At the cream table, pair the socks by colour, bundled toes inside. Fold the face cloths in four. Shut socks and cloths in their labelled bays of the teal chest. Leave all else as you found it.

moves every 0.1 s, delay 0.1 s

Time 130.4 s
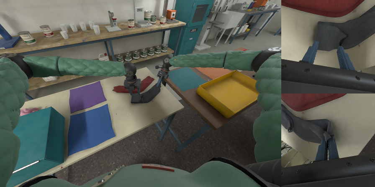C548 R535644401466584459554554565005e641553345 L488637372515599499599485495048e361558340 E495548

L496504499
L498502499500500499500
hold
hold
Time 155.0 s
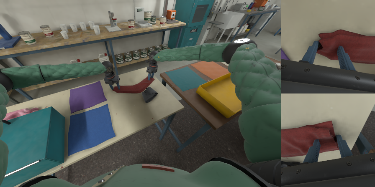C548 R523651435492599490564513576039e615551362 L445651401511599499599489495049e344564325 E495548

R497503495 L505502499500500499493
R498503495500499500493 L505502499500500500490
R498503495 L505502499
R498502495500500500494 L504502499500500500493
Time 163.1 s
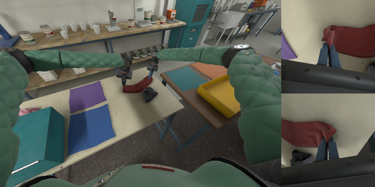C548 R520646430476593471559538571005e617557360 L465636399480598501598520495005e367552343 E495548

R499498498496500504500 L514503498501500509500
R499499498496500503500 L514503498501500509500
R499499498496500503500 L514504499501500508500
R499498498497500503500 L513506499500500508500e528498513
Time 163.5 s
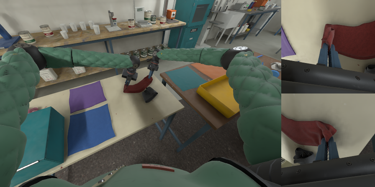C548 R519645430472589465557545569005e616559360 L471637399467595502594533495005e378551349 E495548

R499498498497500503500 L512507498500500508500
R499498499497500502500 L512507498501500507500
R499499499497500502500 L511509498501500506500
R499499498498500502500 L508509499500500506500
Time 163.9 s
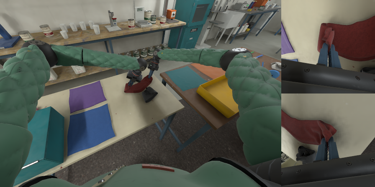C548 R519644430468587461555550567005e616561360 L476639398457590502590543496005e388550354 E495548

R499500498498500502500 L506507499500500505500
L504505498
L502503498
hold
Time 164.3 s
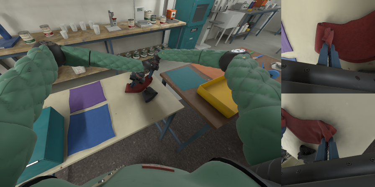C548 R519644430466585459554553565005e616562359 L480642398451587503587549496005e395551356 E495548

L499501499
L499501499500500501500
hold
hold
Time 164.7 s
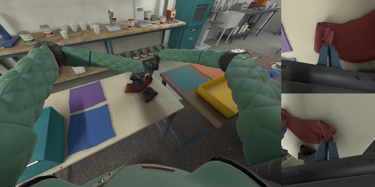C548 R519644430466585459554553565005e616562360 L480643398451587502587549496005e395551357 E495548

hold
hold
R498499498 L498500499
hold
R498499499
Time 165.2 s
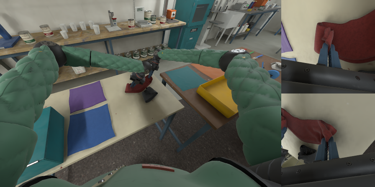C548 R519644430466585459554553565005e616562360 L480643398451587502587549496005e395551357 E495548

hold
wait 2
L501503499500500499500
L502505499500500499510
L502505499500500499509
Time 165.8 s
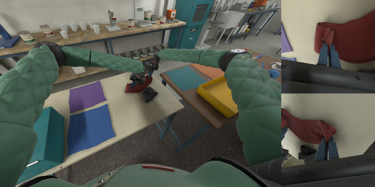C548 R518644430466585459554553565005e616562360 L480643398451587502587549496005e395552357 E495548

hold
hold
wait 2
L499500499500500500512
hold
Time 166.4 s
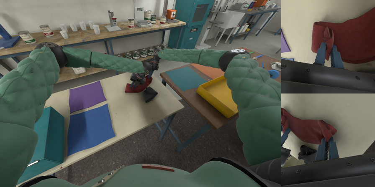C548 R518644430466585459554553565005e616562360 L481644398452588502588548496014e396553357 E495548

hold
hold
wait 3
L503499499500500498500
L508499499500500496500
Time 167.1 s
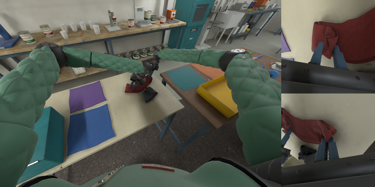C548 R518644430466585459554553565005e616562360 L481644398452588502588548496026e396553357 E495548

L513497499500500494500
L516496498500500493503
L516494498500500491500e498503499
L512492498500500489504e492503497
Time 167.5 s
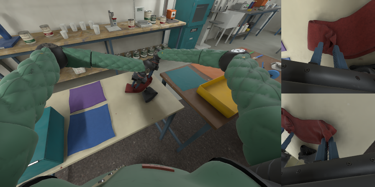C548 R518644430466585459554553565005e616562360 L486643398459591502591541496027e396554357 E495548

L505488499500500488500e483501494
L500487499500500487504
L496483500500500487500
L492484499499500488503
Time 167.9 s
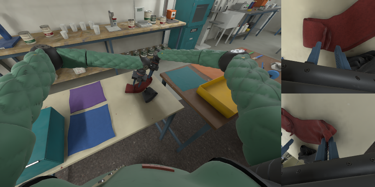C548 R518644430466585459554553565005e616562360 L489639398475597502597525495035e389554354 E495548

L490489499499500488500
L490495500499500489500
L488499500499501490500
L488501499500501490505
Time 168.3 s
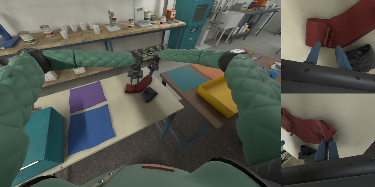C548 R519644430466585459554553565005e616562360 L486634398491600501600509495038e377556349 E495548

L486503499500500491500
L484503500500500491500e476508485
L483504500500500491500
L483505500499500491504
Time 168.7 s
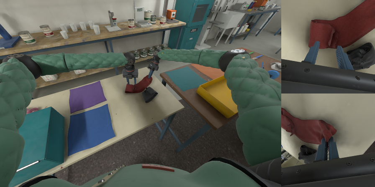C548 R519644430466585459554553565005e616562360 L480634399505600500600495494043e366560343 E495548

L483507499499500491500
L485506500500500493500
L488506499500500495500
L492505500500500496500
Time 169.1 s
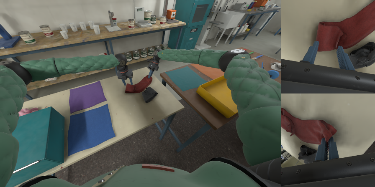C548 R519644430466585459554553565005e616562360 L473637399517599499598483494047e357564336 E495548

L496503500
hold
hold
hold
hold
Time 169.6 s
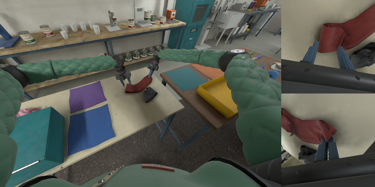C548 R519644430466585459554553565005e616562360 L471638399520598499598480494047e354566333 E495548

hold
hold
L501500499
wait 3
L499504499
L499507499500499499500
